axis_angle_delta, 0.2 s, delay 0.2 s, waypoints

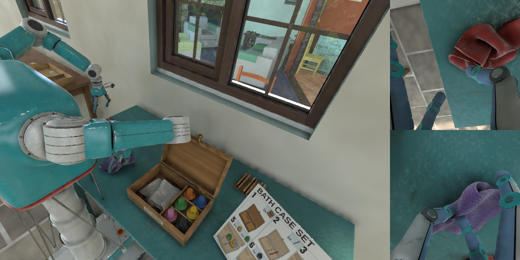R 277 -75 64, 1 18 -98, 1 98 18, 6, tips 0 -8 124, 73 0 123, 0 11 125, -73 0 123. L 446 327 154, 0 1 -100, 58 -82 -1, 45, tips 0 29 123, 95 0 110, 0 -29 123, -96 0 108. Base. Camera -80 -699 811, 67 42 -61, 59 -80 10

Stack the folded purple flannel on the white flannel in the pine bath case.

right position: 0.0 -2.4 -2.1; rotation: 1.00 -0.04 0.01 1.9; gripper: 0.0; thumb: 0.0 0.4 -0.3; index: 0.0 0.0 0.0; middle: 0.0 -0.6 -0.3; ring: 0.0 0.0 0.0
left position: 0.0 0.0 0.0; gripper: 4.6; thumb: 0.0 0.0 0.0; index: 0.2 0.0 -0.2; middle: 0.0 0.0 0.0; ring: 0.0 0.0 0.0
base: 0.0 0.0 0.1
